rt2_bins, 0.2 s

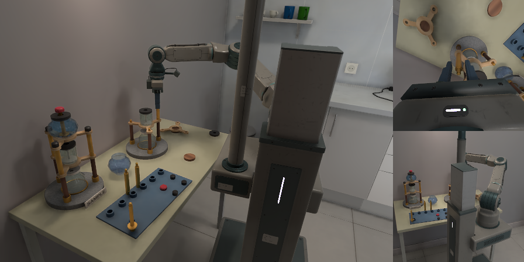R 184 558 202, 0 0 -100, -89 -45 0, 31. Base. Camera -848 70 622, 86 25 -44, 30 -95 4

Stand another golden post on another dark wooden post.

0 129 127 145 128 128 128 182 128 128 128
